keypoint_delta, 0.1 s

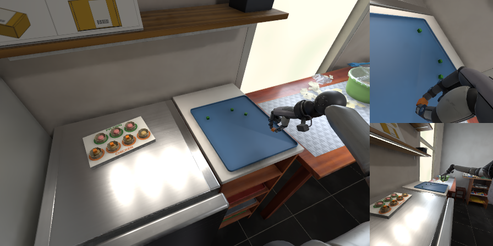R 335 481 456, 0 100 0, -56 0 83, 3, tips 13 28 104, 14 49 106, 6 37 59, -8 34 52. Base. Camera 563, 0 71 71, 100 0 0

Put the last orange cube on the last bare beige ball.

R425498503498500505503500497t500504499i501496499m500500500r500500500 B500500500
